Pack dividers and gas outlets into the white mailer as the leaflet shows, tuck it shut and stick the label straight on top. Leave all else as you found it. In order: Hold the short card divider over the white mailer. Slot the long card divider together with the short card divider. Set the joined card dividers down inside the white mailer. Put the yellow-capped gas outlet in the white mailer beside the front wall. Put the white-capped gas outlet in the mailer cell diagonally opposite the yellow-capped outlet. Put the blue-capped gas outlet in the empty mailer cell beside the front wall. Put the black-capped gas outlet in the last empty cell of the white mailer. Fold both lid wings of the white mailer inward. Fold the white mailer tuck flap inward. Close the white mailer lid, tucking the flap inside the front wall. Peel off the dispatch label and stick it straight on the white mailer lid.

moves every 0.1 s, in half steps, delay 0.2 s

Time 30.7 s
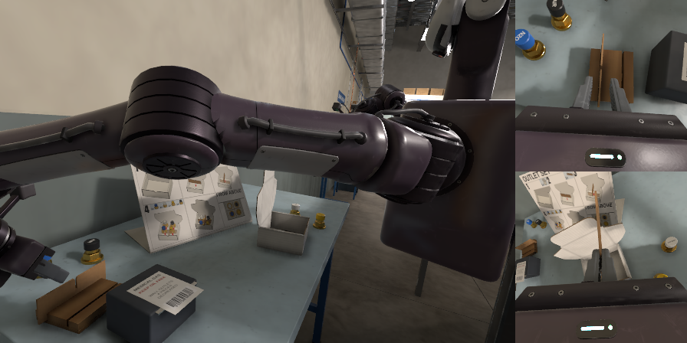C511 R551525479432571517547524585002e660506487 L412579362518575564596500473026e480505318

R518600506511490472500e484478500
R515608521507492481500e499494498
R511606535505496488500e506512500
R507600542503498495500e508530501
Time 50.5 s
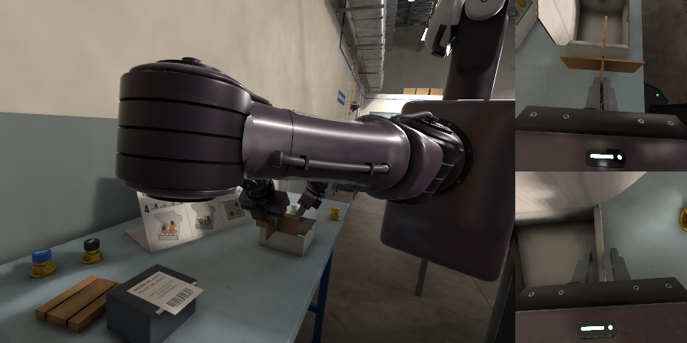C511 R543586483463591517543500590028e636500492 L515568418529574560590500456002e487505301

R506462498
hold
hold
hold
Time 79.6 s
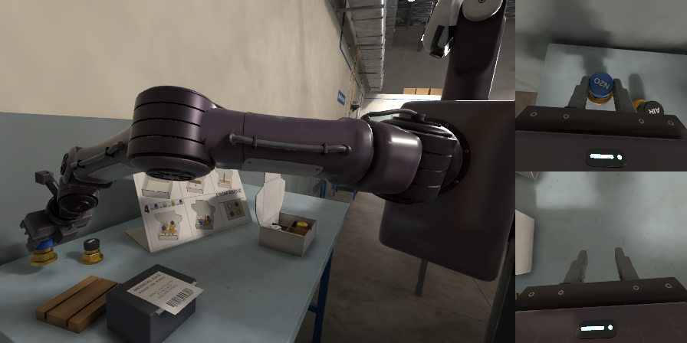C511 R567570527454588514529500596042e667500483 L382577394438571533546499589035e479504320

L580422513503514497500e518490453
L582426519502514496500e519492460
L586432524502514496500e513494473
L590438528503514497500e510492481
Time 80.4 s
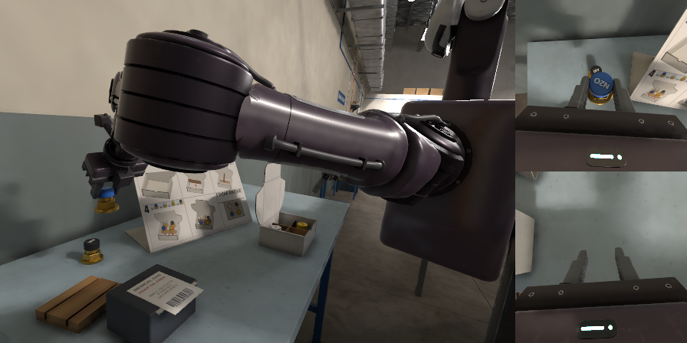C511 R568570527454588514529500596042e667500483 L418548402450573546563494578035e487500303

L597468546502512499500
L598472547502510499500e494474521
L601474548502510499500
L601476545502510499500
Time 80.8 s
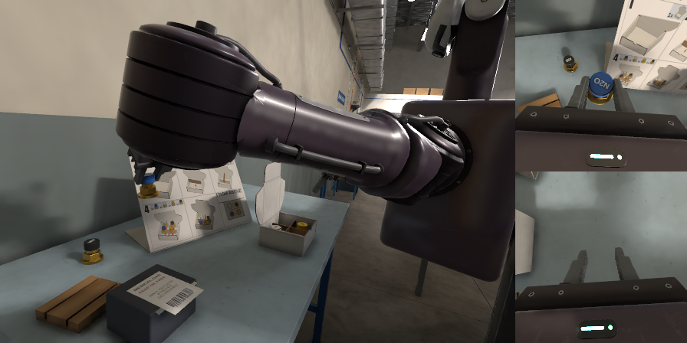C511 R568570527454588514529500596042e666500483 L439541412455573551569492572035e486497304

L600478540502510499500
L599480539502510499500
L601484538502510499500e494464539
L604486535502510499500
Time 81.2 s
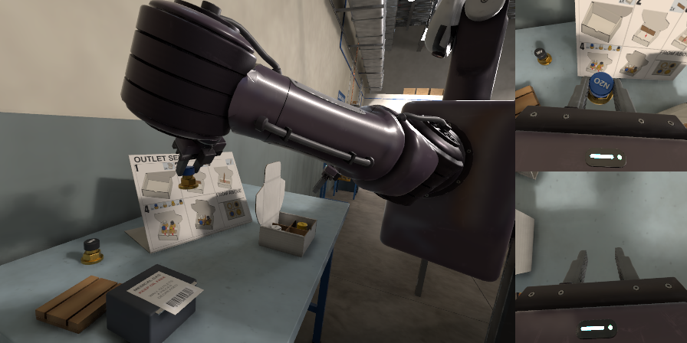C511 R568570527454588514529500596042e666500483 L461536422460573555574491567035e485491311

L605490531502510499500
L606494528503508500500
L603500522503508500500e503462558
L605504518500508500500e508456564
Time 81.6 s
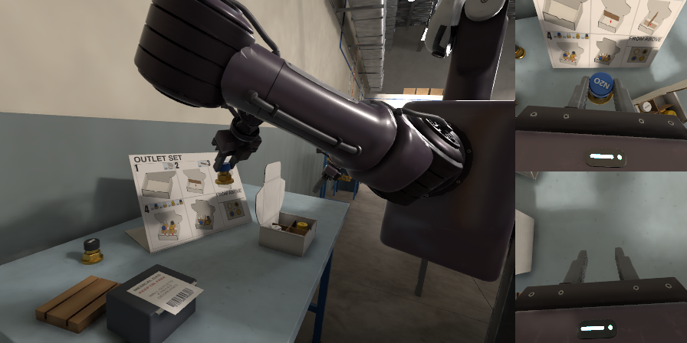C511 R568570527454588514529500596042e666500483 L484534430465573558578489561035e484483321

L606508517500508500500e511454575
L605514518498508501500e516456586
L600518525497508503500e526456601
L593528531497506503500e535462612
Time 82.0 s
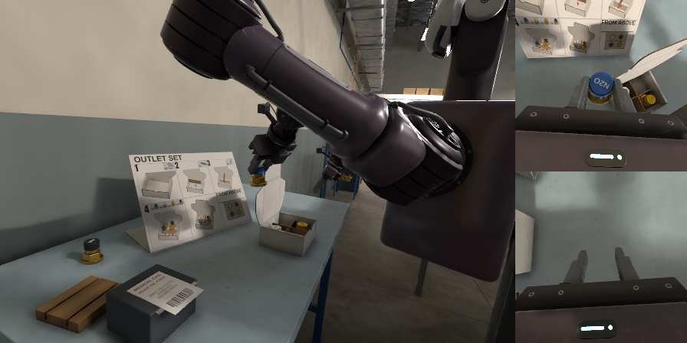C511 R568570527454588514529500596042e666500483 L508536435468573560582490556035e487473338

L578544539495506504500e538480615
L564564540494506505500e548486612
L547578539495504504500e554492604
L535584538497502505500e546514600
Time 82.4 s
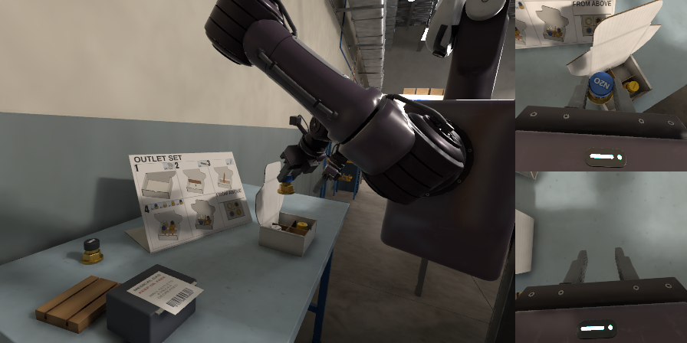C511 R568570527454588514529500596042e666500483 L527545443468574559585494553035e497466364

L529590533495502504500e538538594
L523586530495502504500e532546581
L513550518e519530547
L504514502
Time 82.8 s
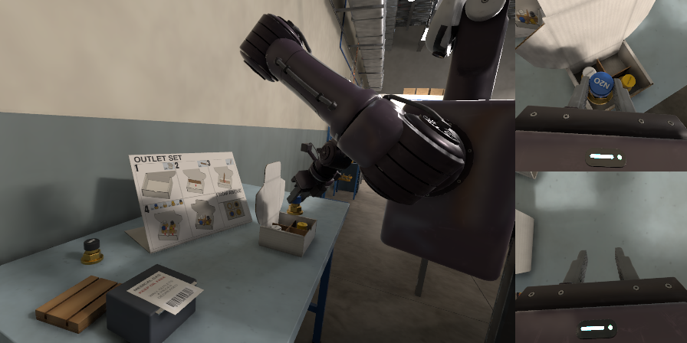C511 R568570527454588514529500596042e666500483 L535565452467576557586499551035e506472384

hold
hold
hold
hold
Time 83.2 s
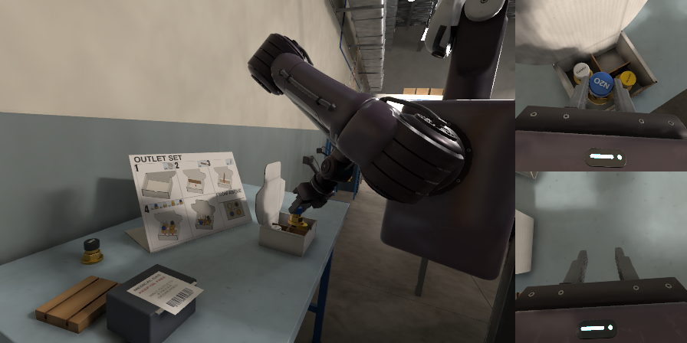C511 R568570527454588514529500596042e666500483 L536570453467576556586500551035e507473386

L499496498
hold
L498496494
hold
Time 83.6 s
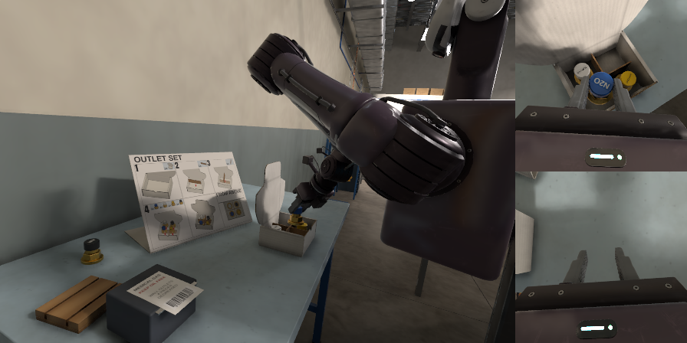C511 R568570527454588514529501596042e666500483 L536569454467576556586500551035e507473386

hold
hold
L503530495
L505564490
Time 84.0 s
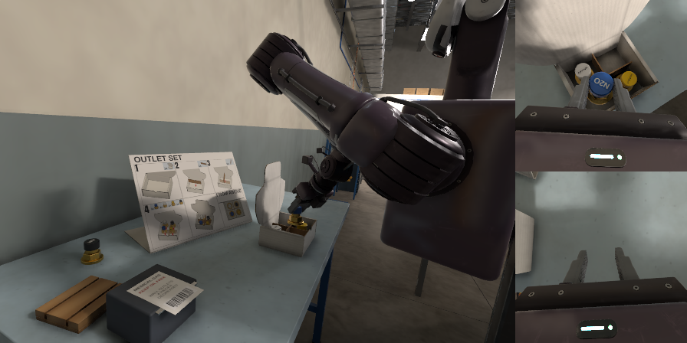C511 R568570527454588514529500596042e666500483 L536569453467576556586500551035e507473386

L503578492
L500572494
L500550494
L500528494500500500510e508516512
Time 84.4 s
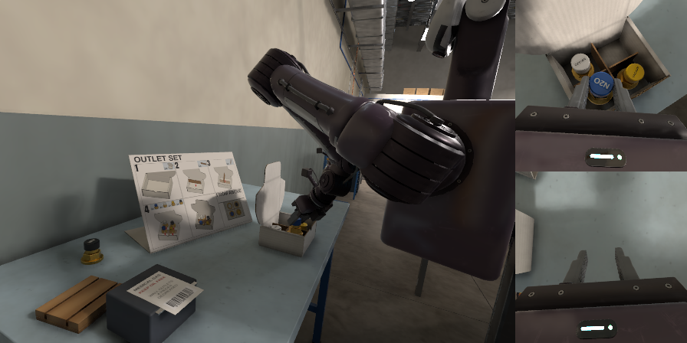C511 R568570527454588514529500596042e666500483 L536584453466576556586500551035e508483393

L502510496500500500507
L502500496
hold
hold
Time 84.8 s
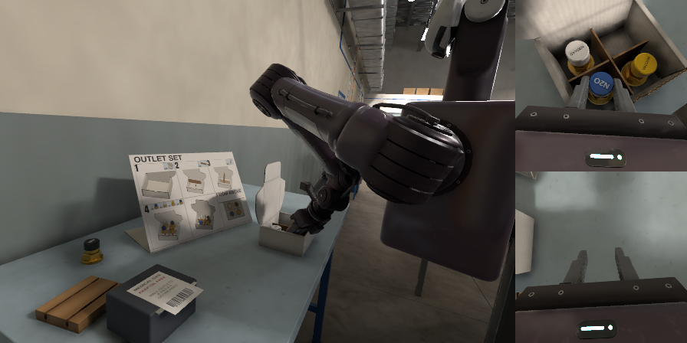C511 R568570527454588514529500596042e666500483 L536589453466575556586500551035e509485395

hold
hold
hold
L502462496
L499424493502500499516
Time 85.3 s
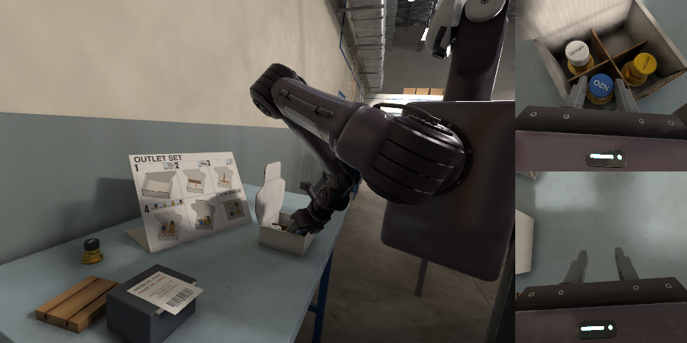C511 R568570527454588514529500596042e666500483 L536589453466575556586500551042e509485395

L489406484502498499500
L477404473502498496500
L467404468502496493500e461446412
L463404466501494492500
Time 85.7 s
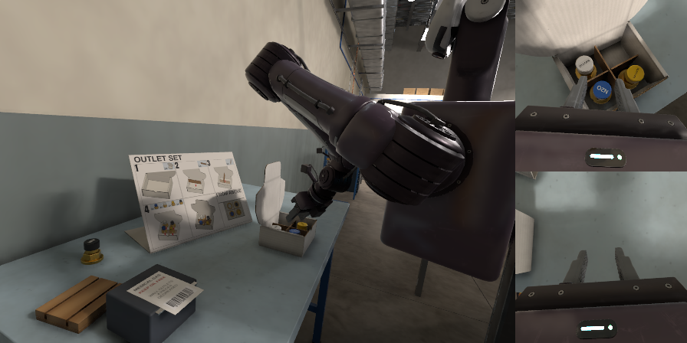C511 R568570527454588514529500596042e666500483 L534570450467575557586498551047e503474383

L459406464501494492500
L450412464501494492500
L432430463499490493500
L416446464499488493500
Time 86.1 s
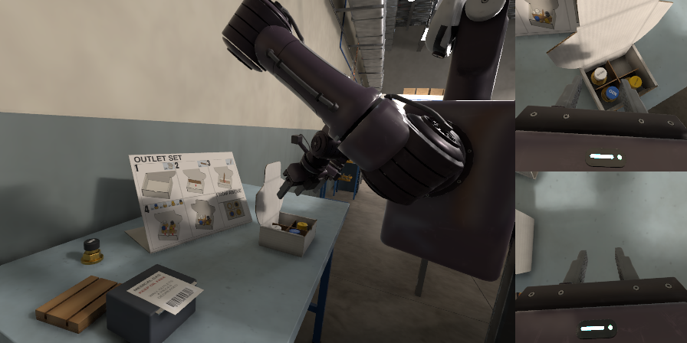C511 R568570527454588514529500596042e666500483 L524550442470577556583492555058e495466359

L405460466498488494500e473518407
L400468467497486497500e481520419
L399472468497486497500e486526431
L397478469497488497500e489528438
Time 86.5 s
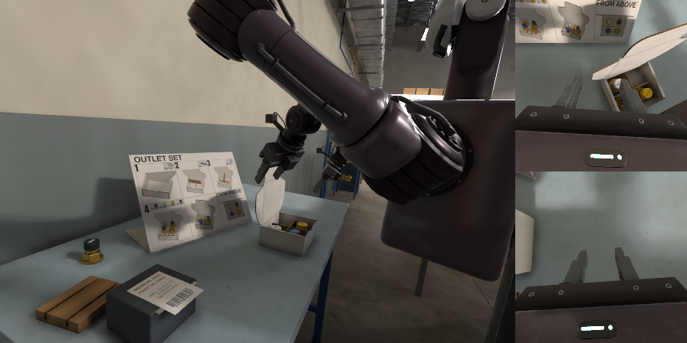C511 R568570527454588514529500596042e666500483 L504540435468579552577490563058e489470337

L396482471499488498500
L394488472497486500500
L394498472497486500500
L394506475497486500500
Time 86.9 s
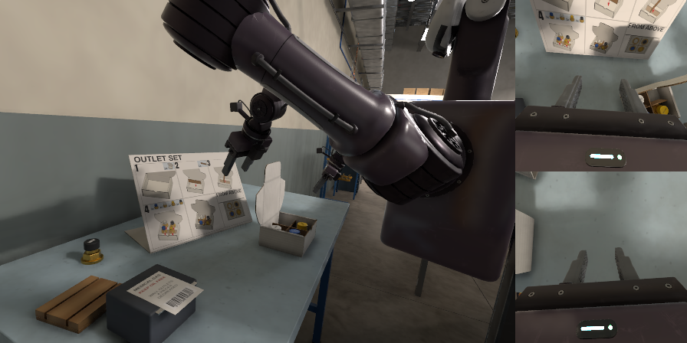C511 R568570527454588514529500596042e666500483 L480536429465581547570490570058e486476325

L394514478497486500500e494516492
L395522479497486503500e494512500
L399532481497486503500e492514507
L403540483497486503500
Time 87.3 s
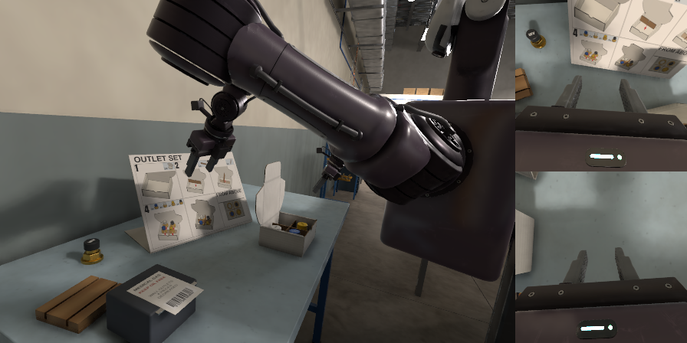C511 R568570527454588514529500596042e666500483 L456540425460582541563491578058e485481322

L405546484498488504500
L406552483498488504500
L409556480498488504500e484534519
L413560482498490504500
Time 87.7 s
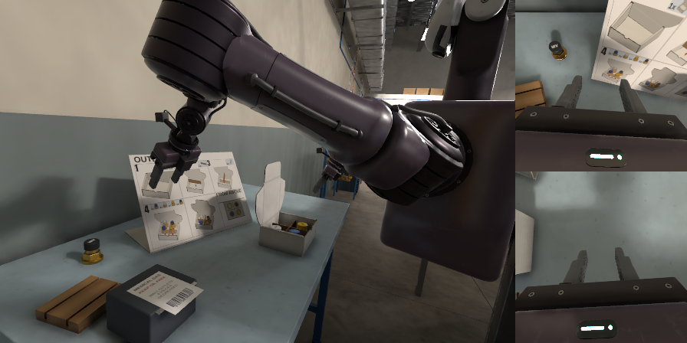C511 R568570527454588514529500596042e667500483 L434550421455582535555494583058e482485325

L415562481498490504500
L418562481498492504500
L419564480498492504500e486542530
L421566481500492503500
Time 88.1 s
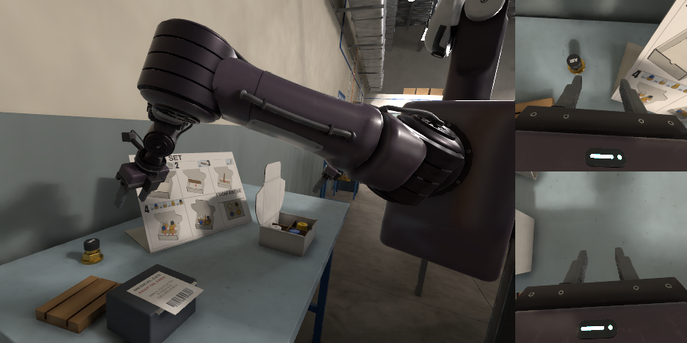C511 R568570527454588514529500596042e667500483 L415564417451582530549497587058e480492329

L421570478500492503500
L429562482500492506500
L460536490
L490510498
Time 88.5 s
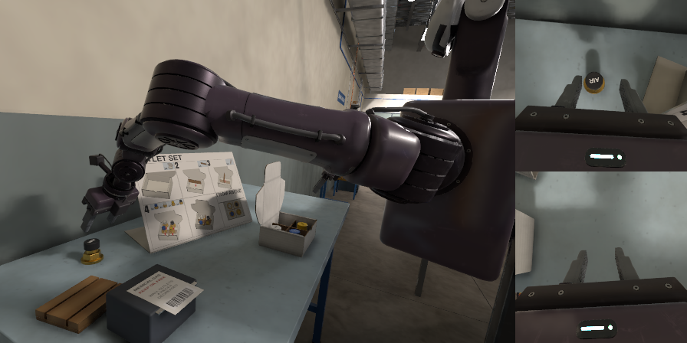C511 R568570527454588514529500596042e667500483 L397580412448581525543500590058e477501337

hold
hold
hold
hold
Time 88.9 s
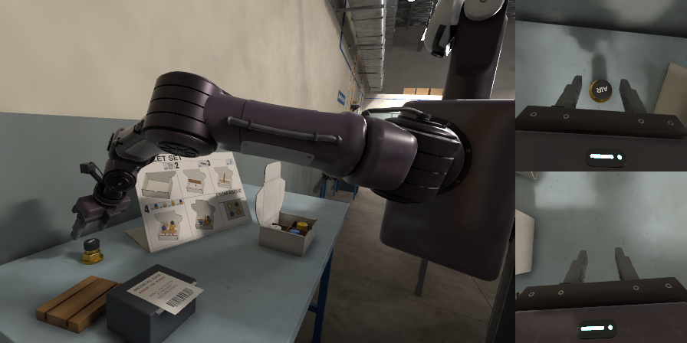C511 R568570527454588514529500596042e667500483 L395581412447581525543500590058e477502338

L503500500
L504498502
hold
hold
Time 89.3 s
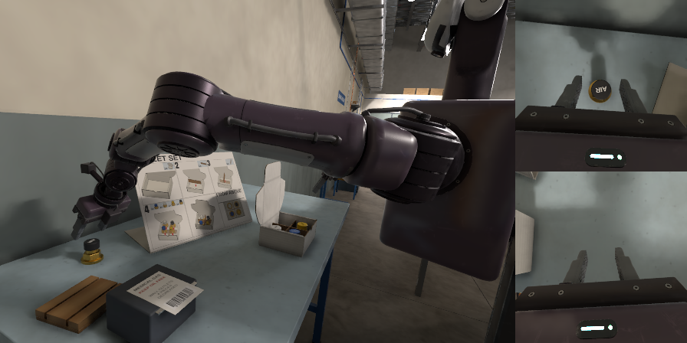C511 R568570527454588514529500596042e667500483 L395581412447581525543500590058e477502338

hold
L507522496
L509544495500500500460
L506544495499500498460
L503530497500500500460
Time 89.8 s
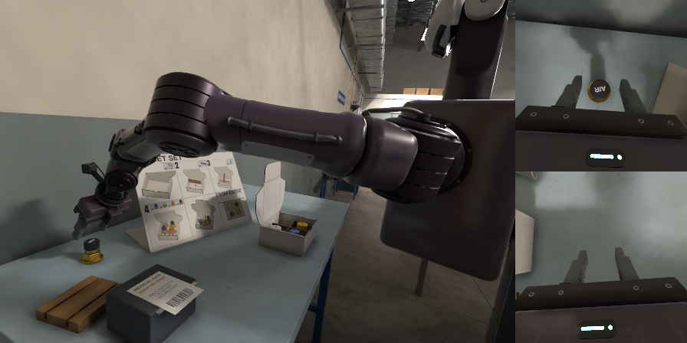C511 R568570527454588514529500596042e667500483 L396585412447581525543500590058e477504338

L504516499
L503504497500500500460
L502498496500500500463
hold
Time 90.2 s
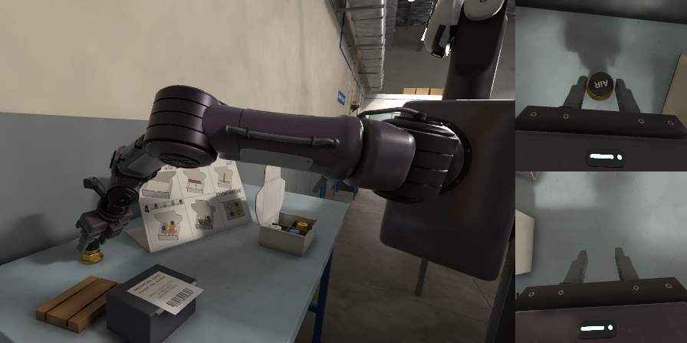C511 R568570527454588514529500596042e667500483 L396591412447581525543500590035e477506339

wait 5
L502498496
L502498493
hold
hold
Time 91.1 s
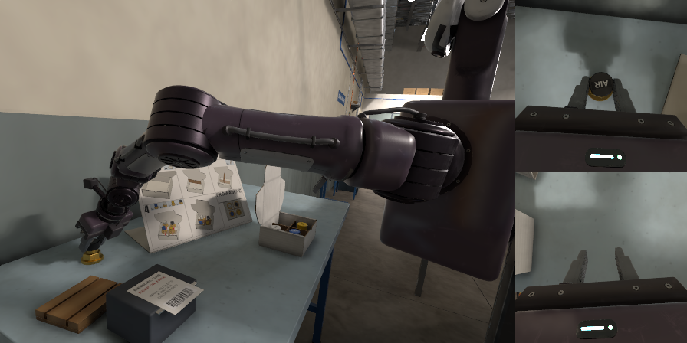C511 R568570527454588514529500596042e667500483 L396591412447581525543500590035e477506339

hold
L504464499
L510432499
L537414500500506497500
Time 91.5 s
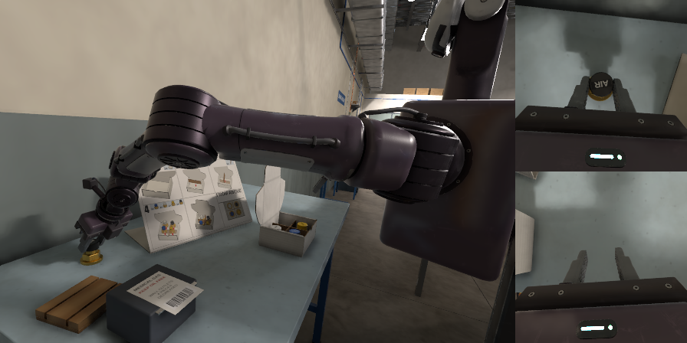C511 R568570527454588514529500596042e667500483 L397590411447581525543500590035e477505337

L570416498499512493500
L589428503499516493500e510464460
L599444508499516493500
L605462512499514493500
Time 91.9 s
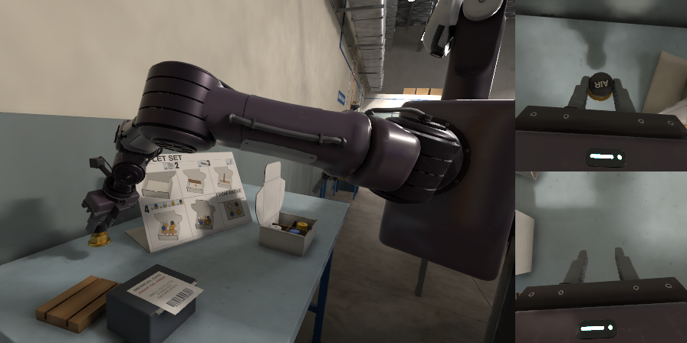C511 R568570527454588514529500596042e667500483 L407573411452583528548499588035e479497328

L609474517500514494500
L613488519500514494500
L613494519500512494500
L612498517500510494500e501490502
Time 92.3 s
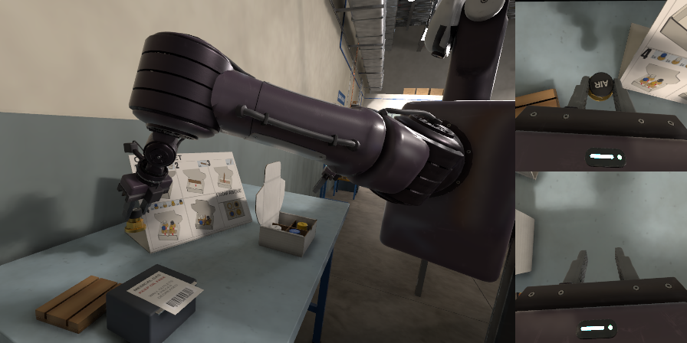C511 R568570527454588514529500596042e667500483 L430566414459585532557497582035e480495321

L612498517500510497500e501488507
L615496515500510497500e499490511
L614496513500508497500e497492515
L611494510502506499500e498486525
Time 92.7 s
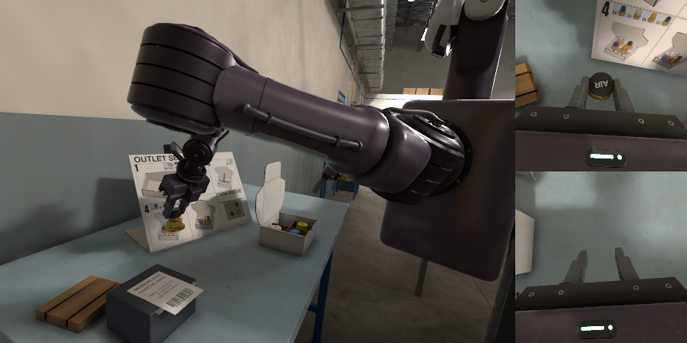C511 R568570527454588514529500596042e667500483 L455566418464587535564496577035e481493321

L611494507502506499500e499480533
L612492504
L612494504500504500500
L611490510500506500500
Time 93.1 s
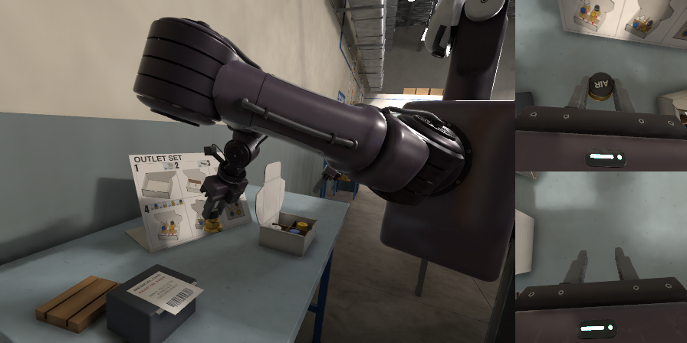C511 R568570527454588514529500596042e667500483 L480565420466587537567494574035e481489327

L608486516e512458585
L604480527500504500500e529434596
L599470539501506502500e550418599
L581460555503506503500e560424588
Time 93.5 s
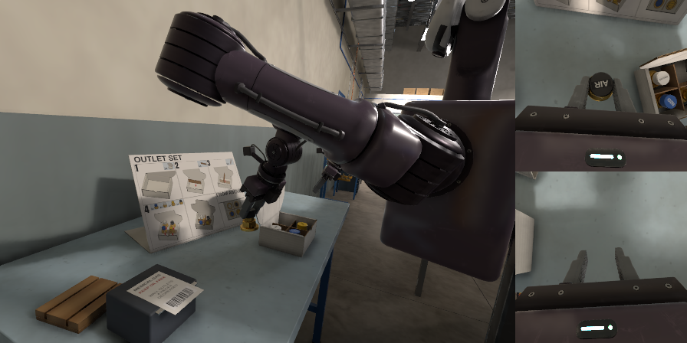C511 R568570527454588514529500596042e666500483 L504563423468587538569494572035e484479346

L561452569503504503500e556448578
L540452584503504503500e548472572
L525462594502504506500e544486570
L522488597502502506500e546502582
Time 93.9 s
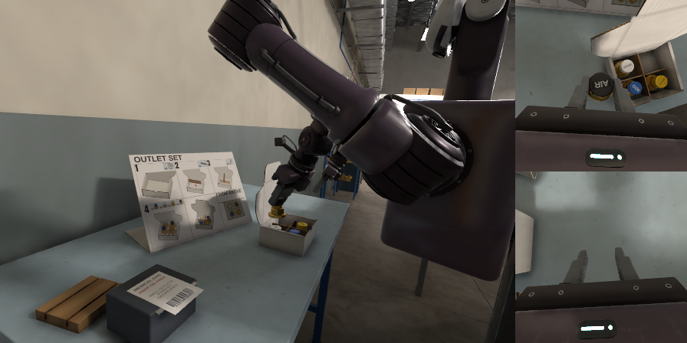C511 R568570527454588514529500596042e666500483 L521555438467585540572496569035e497466364

L524518595502500506500e548516590
L524542590504500507500e552528592
L523556583504498507500e554540588
L521568574502496506500e553552584
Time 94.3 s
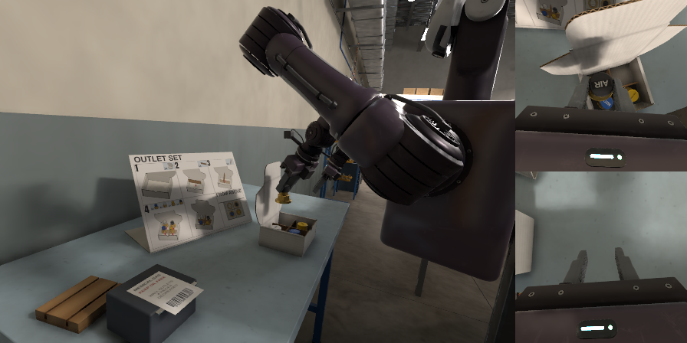C511 R568570527454588514529500596042e666500483 L526555460464584541573498568035e508469383

L518568564502496506500e544562573
L509542535e522546541
L502512506
hold
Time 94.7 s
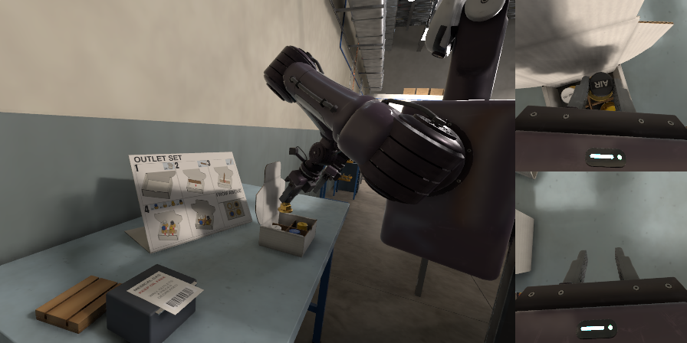C511 R568570527454588514529500596042e666500483 L531570476459582541571501570035e517479398

hold
hold
hold
L499500498
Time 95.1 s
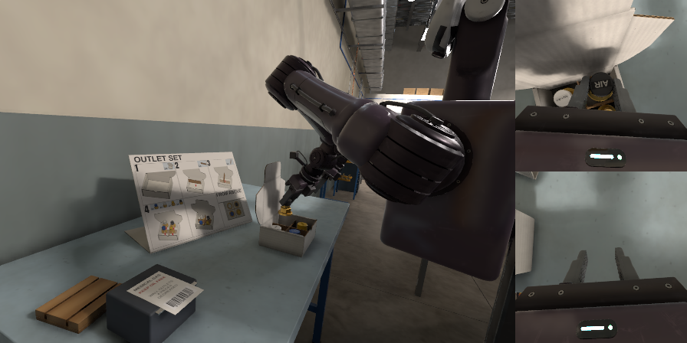C511 R568570527454588514529500596042e666500483 L530570476459581541571501570035e517480397

L497498500
hold
hold
hold
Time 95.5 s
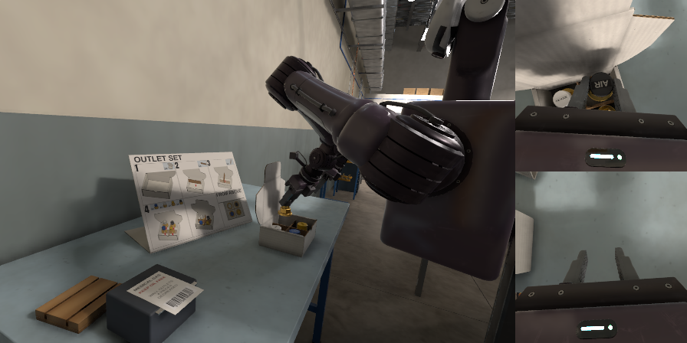C511 R568570527454588513529501596042e666500483 L530571477459581541571501570035e517480398

hold
L502530493503498500500
L501564492
L502576493
